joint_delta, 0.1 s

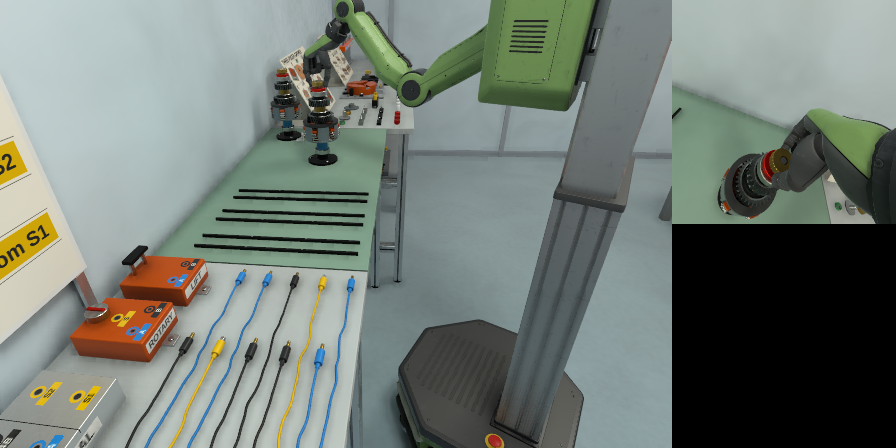R joints 51 -5 87 -101 -6, 665 -104 1054, 0 0 -100, 99 15 0, 19, tips 12 23 125, 17 69 126, 6 45 70, -10 42 62. Torso joints 706. Base. Camera -124 899 1303, 51 -69 -51, -82 -58 -4

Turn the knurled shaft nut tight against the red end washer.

R500499500499500501t503498499i498503499m500500499r500500500
